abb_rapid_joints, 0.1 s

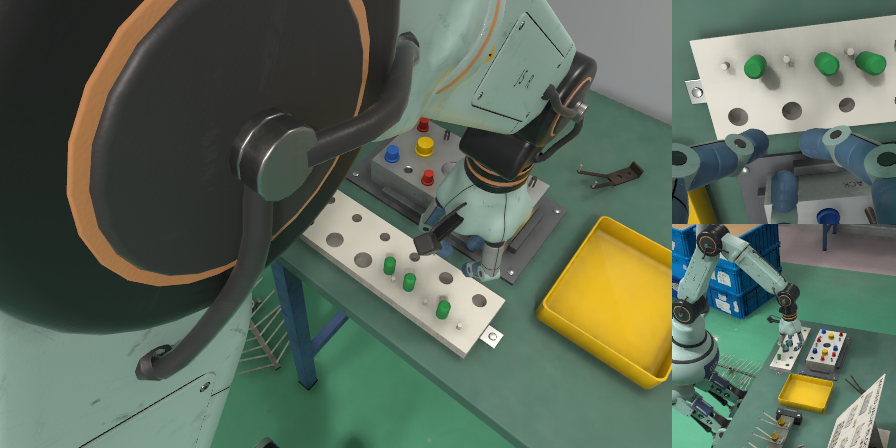R joints 2 10 108 1 50 -56, 427 -11 79, 1 1 -100, 59 80 1, 24, tips 0 -20 147, 17 10 147, -17 10 146. Torso joints 149. Base. Camera 95 -108 591, 42 39 -82, 65 -76 -2
MoveAbsJ [1.8,10.3,108.2,1.3,49.7,-56.2], vmax, fine, tool0;
g_MoveTo 24.0;
Set_thumb [0.0,-20.0,146.8];
Set_index [17.4,10.0,146.7];
Set_middle [-17.1,10.2,146.3];
Set_torso [149.3];
Set_base [0.0,0.0,0.0];

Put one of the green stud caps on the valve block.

MoveAbsJ [3.0,6.5,115.7,0.9,46.6,-65.7], vmax, fine, tool0;
g_MoveTo 24.5;
Set_thumb [0.0,-20.2,146.9];
Set_index [17.9,9.7,147.0];
Set_middle [-17.7,10.0,146.4];
Set_base [0.1,0.0,0.0];
